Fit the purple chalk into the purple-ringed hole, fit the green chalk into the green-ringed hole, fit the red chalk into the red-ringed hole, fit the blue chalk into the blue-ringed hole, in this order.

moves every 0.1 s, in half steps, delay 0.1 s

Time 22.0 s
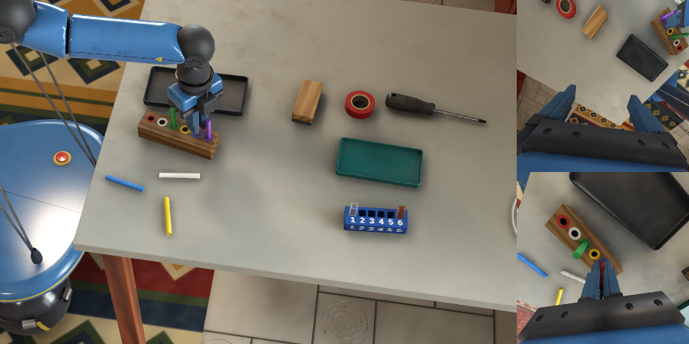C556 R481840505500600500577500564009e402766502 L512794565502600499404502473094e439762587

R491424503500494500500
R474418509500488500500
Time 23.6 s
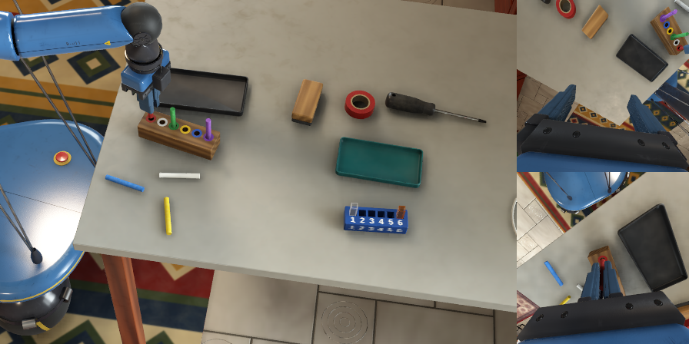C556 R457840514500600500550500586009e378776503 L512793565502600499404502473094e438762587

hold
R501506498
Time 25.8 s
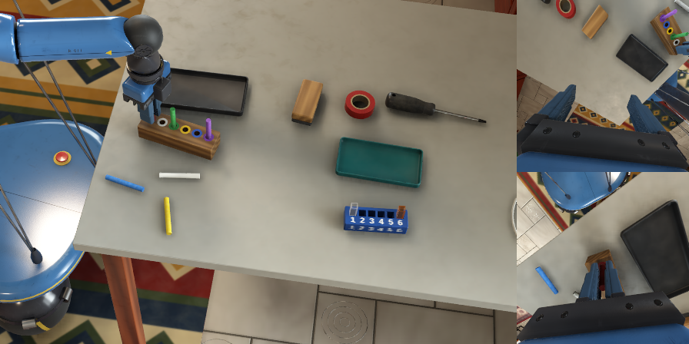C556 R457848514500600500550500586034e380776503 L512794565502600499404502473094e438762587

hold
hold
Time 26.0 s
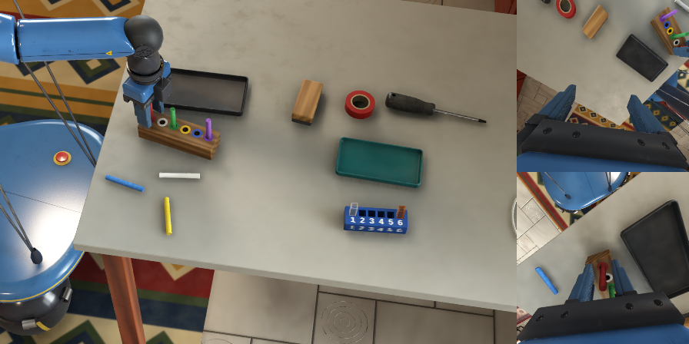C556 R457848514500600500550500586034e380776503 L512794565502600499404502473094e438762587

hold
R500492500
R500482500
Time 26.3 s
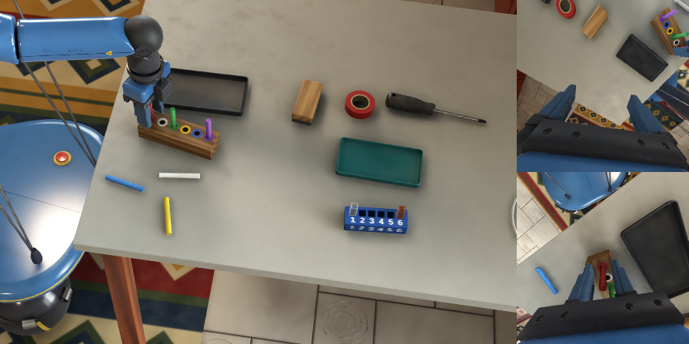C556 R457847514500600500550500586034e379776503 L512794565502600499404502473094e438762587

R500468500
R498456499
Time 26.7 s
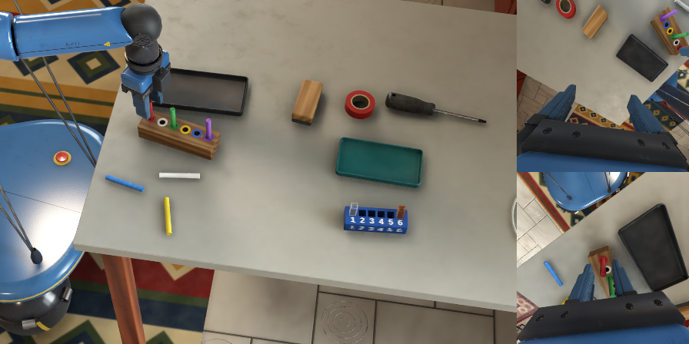C556 R457838514500600500550500586034e378776503 L512794565502600499404502473094e438762587

R497456491498498496500
R492462476495496489500
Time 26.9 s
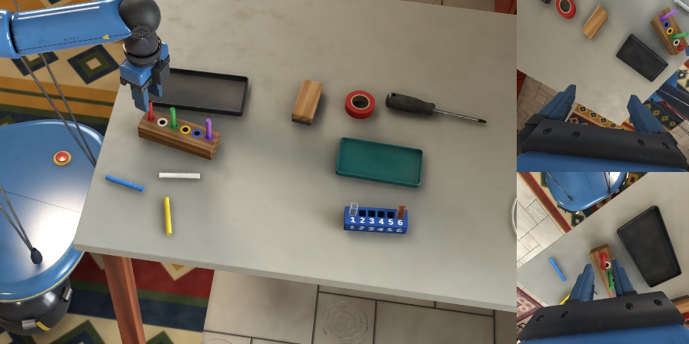C556 R457833513502600500550500587034e377776502 L512794565502600499404502473094e438762587

R485482451492494480500
R476502428487490472500
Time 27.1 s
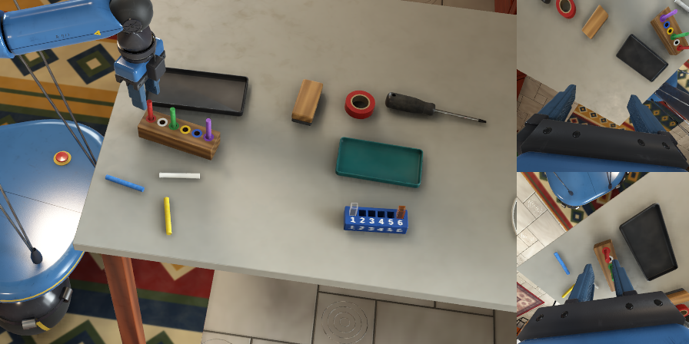C556 R456830508509600497548499588034e371778501 L512794565502600499404501473094e438762587

R469520417485488468500
R468532411485490466500
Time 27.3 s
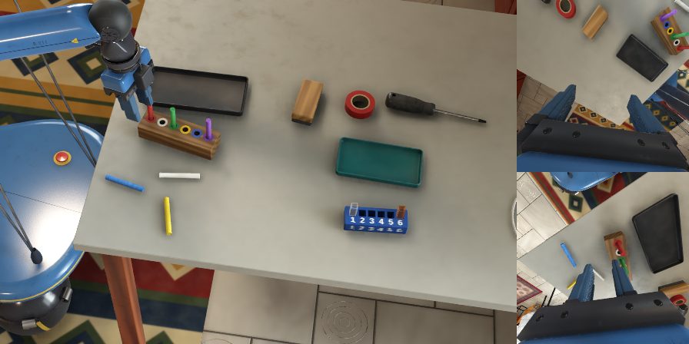C556 R452832499521598492543498590034e360779500 L512794565502600499404502473094e439762587

R469542414483490467500
R472548423482490469500
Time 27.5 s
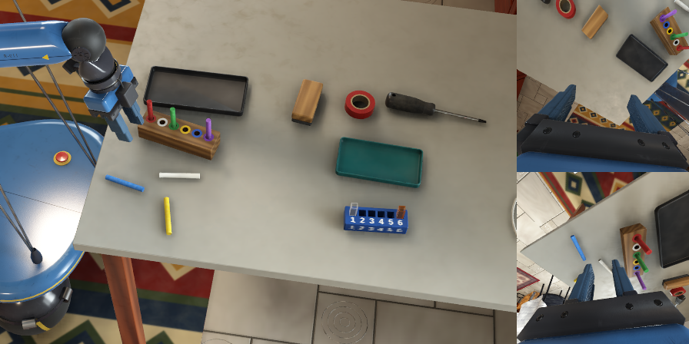C556 R449836489533594488540498592034e350779500 L512793564502600499404502473094e438762587

R480554441485492476500
R486554459490496483500
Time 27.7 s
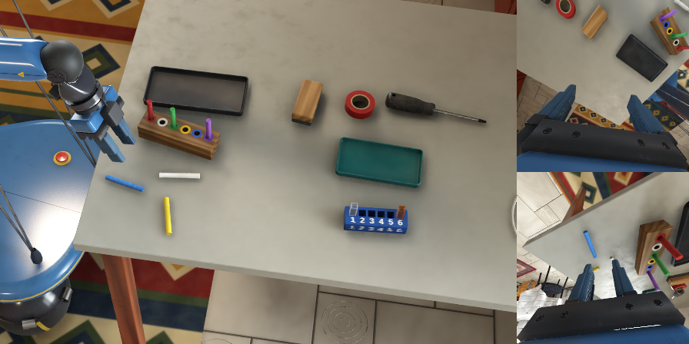C556 R446841483542589484536499593034e343778501 L512793565502600499404502473094e438762587

R495542479495498489500
R497532493
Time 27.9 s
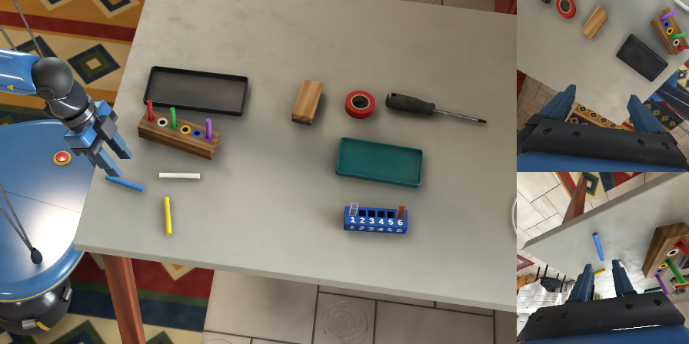C556 R446847480546587483536500593034e342778502 L512794565502600499404502473094e438762587

R500518500498500499500
R500510500
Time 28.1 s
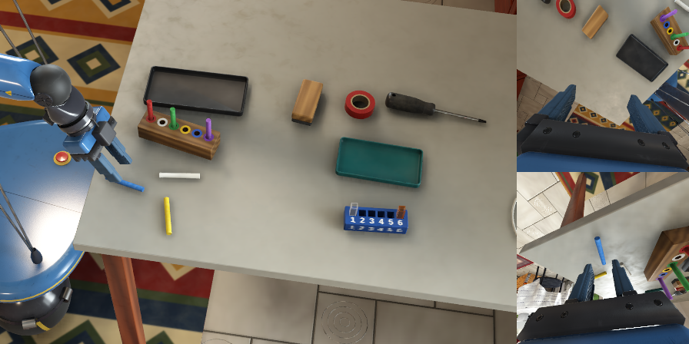C556 R446848480547587482536500593034e342778502 L512794565502600499404502473094e438762587

hold
hold
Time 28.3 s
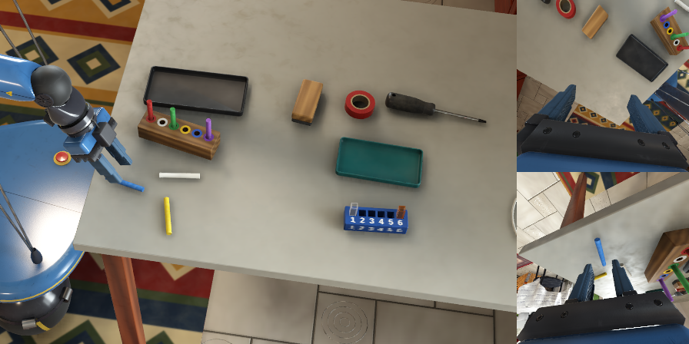C556 R446848480547587482536500593034e342778502 L512794565502600499404502473094e438762587

hold
R500514500
R500524500
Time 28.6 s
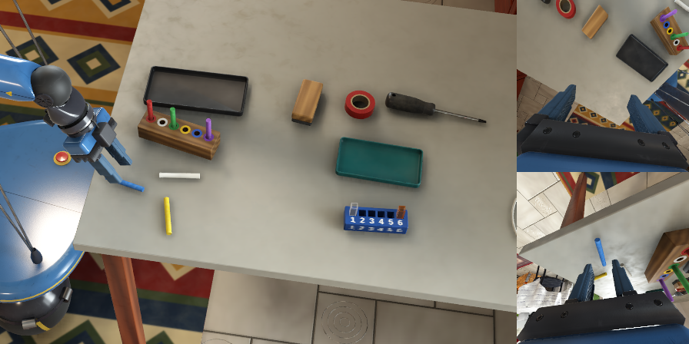C556 R446848480547587482536500593034e342778502 L512794565502600499404502473094e438762587

R500528500
R500530500500500500473
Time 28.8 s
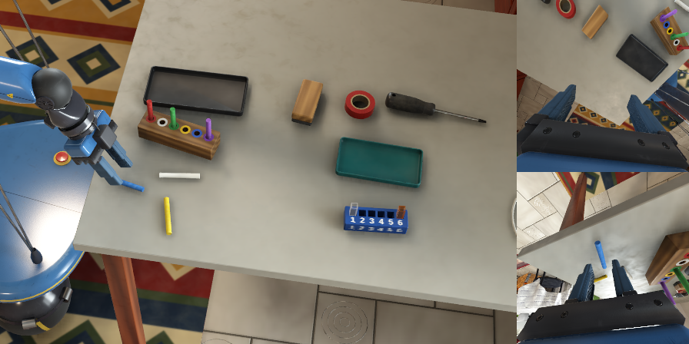C556 R446852480547587482536500593034e343778501 L512794565502600499404502473094e438762587

R500526500
R500520500
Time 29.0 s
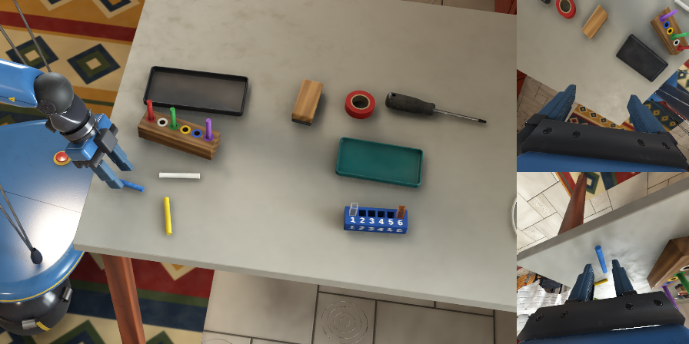C556 R446854480547587482536500593034e344778501 L512794565502600499404502473094e438762587

hold
R500504500
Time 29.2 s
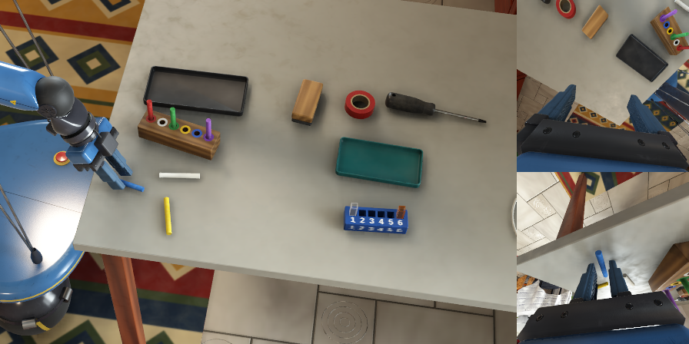C556 R446856480547587482536500593010e344778501 L512794565502600499404502473094e438762587

hold
hold
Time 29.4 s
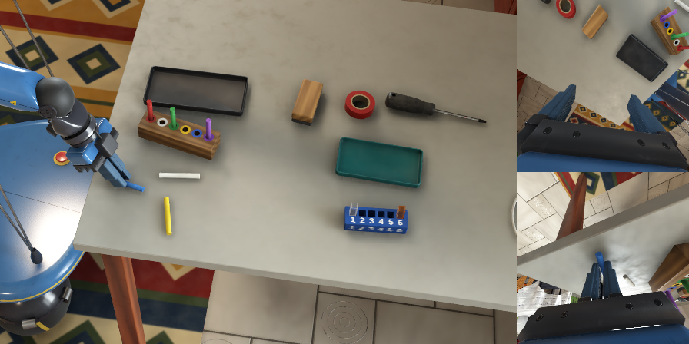C556 R446856480547587482536500593009e344778501 L512794565502600499404502473094e438762587

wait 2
R500498500
R500494500
R499488502
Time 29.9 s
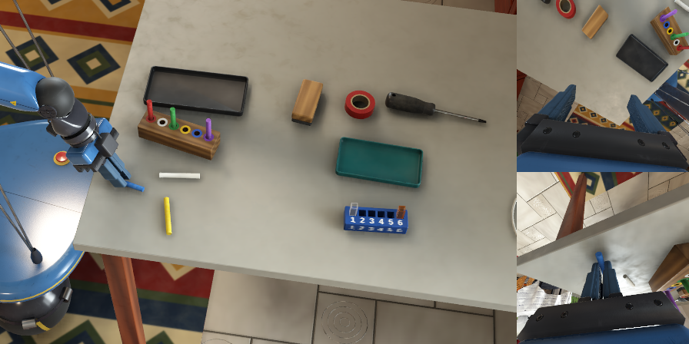C556 R446856480547587482536500593009e344778501 L512794565502600499404502473094e438762587

R499484502501502498500
R505482503508508496500
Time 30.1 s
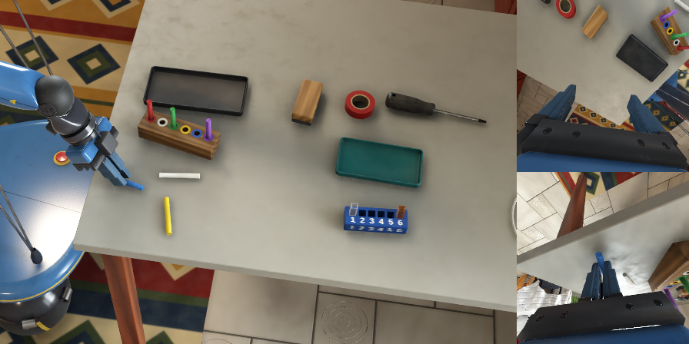C556 R446854480547587482536500593009e343778501 L512794565502600499404502473094e438762587

R512480508516516491500
R520480513529530486500
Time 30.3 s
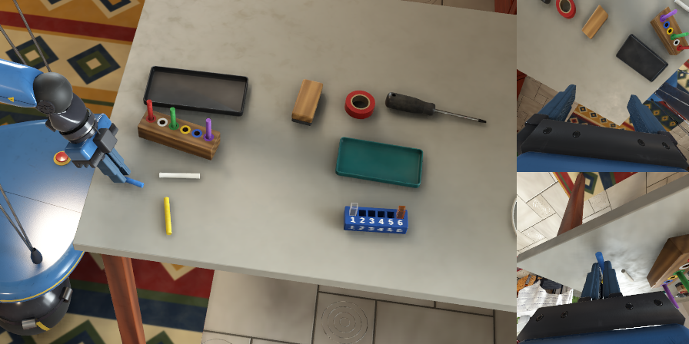C556 R447851480548586484540495592009e343778502 L512794565502600499404502473094e438762587

R528482519541540482500
R535482523548546482500
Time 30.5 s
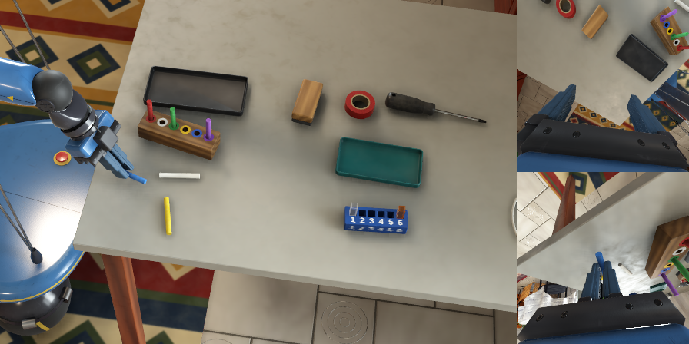C556 R450848483553584490554477581009e343778502 L512794565502600499404502473094e438762587

R535484526553548482500
R535486526556548485500
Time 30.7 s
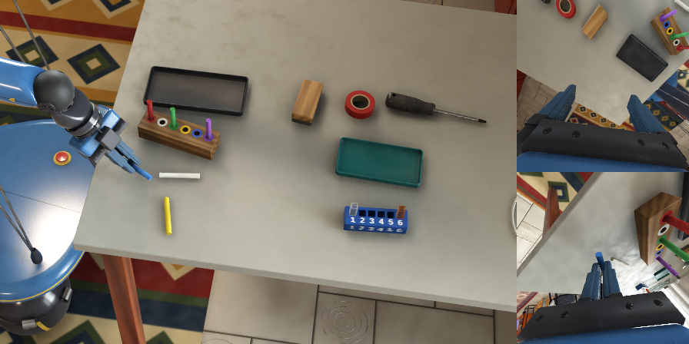C556 R454846486557582496565458563009e345778502 L512794565502600499404502473094e438762587

R535486526558546486500
R534486525558544489500
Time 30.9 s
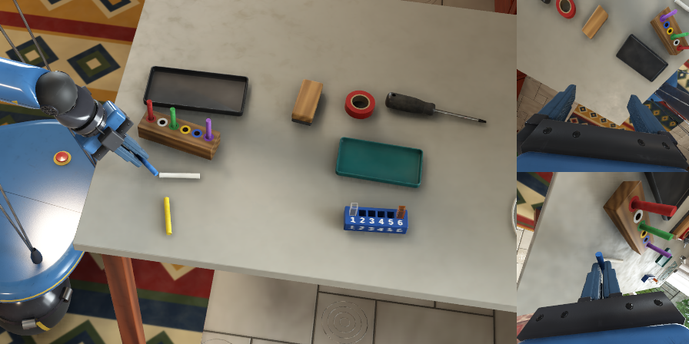C556 R457845488560580502571446546009e346778501 L512794565502600499404502473094e438762587

R535486523560544492500
R535484526561542495500
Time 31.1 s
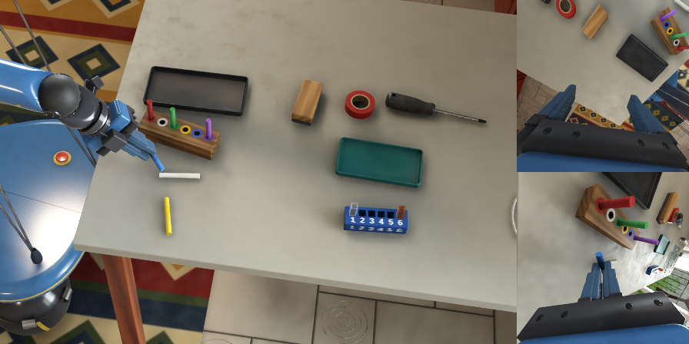C556 R461843491564576509574436519009e348778501 L512794565502600499404502473094e438762587

R535484526563542496500
R534486525563540499500
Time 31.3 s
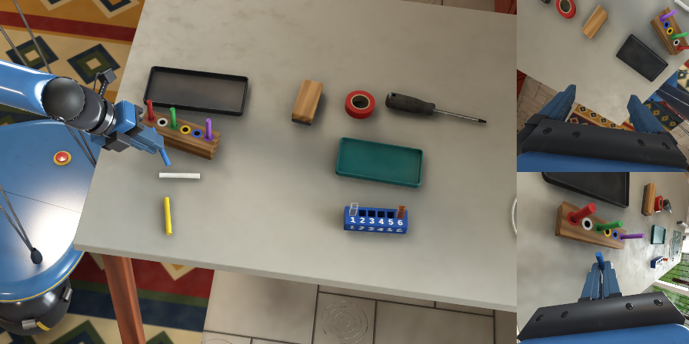C556 R465841494567572516574433491009e351779501 L512794565502600499404502473094e438762587

R534484525564538502500
R534484525564536505500
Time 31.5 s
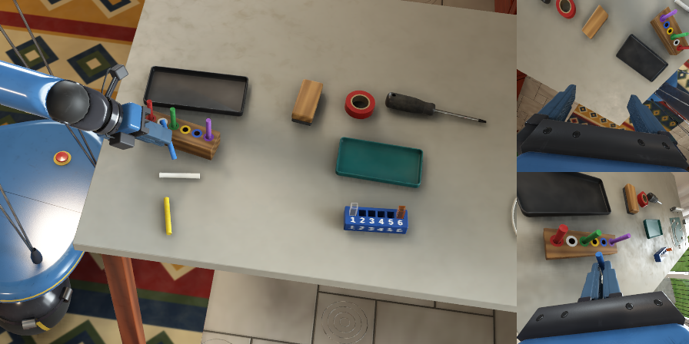C556 R469840496570568523571439464009e353779500 L512794565502600499404502473094e438762587

R534484525566534506500
R532488524567530509500
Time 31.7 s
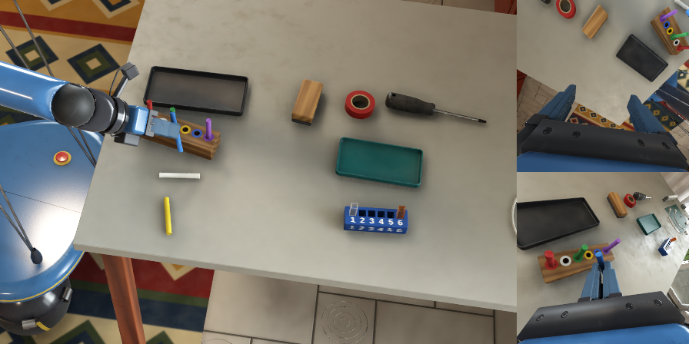C556 R473837500573561531563457435009e356779499 L512794565502600499404502473094e438762587

R530488523563528511500
R525494519554524510500
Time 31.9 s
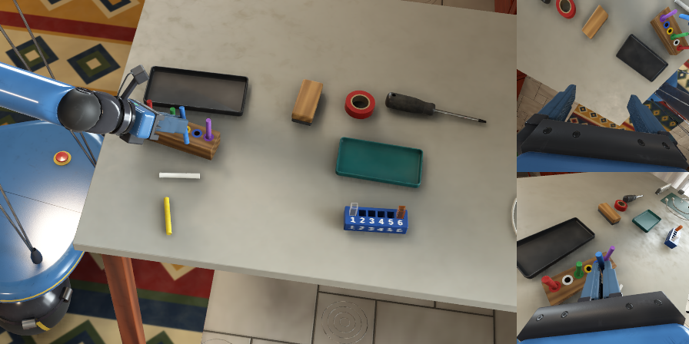C556 R476836502574557536558472424009e360779499 L512794565502600499404502473094e438762587

R520500516543516507500
R513506509527510506500
